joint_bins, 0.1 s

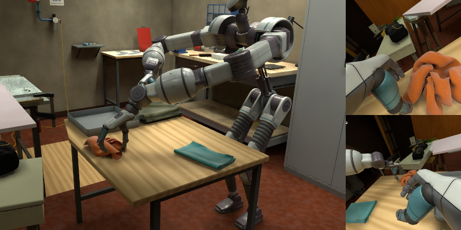R joints 89 67 -81 122 60 -21 75, 642 -107 905, -7 76 -64, 100 10 0, 40, tips 21 28 153, 30 88 154, 6 88 154. L joints 110 26 -105 67 54 -45 63, 972 115 777, 4 -1 -100, -100 0 -4, 74, tips 21 -11 153, 30 -106 154, 6 -105 155. Torso joints 420. Base. Camera 1519 1389 1372, -53 -79 -31, -83 55 3

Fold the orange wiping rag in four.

128 128 128 128 128 128 128 86 128 128 128 128 128 128 128 128 128 128 128 128 128 126 127 131 160 128 128 128 128 128 128 128 128 128 128 128 128 128
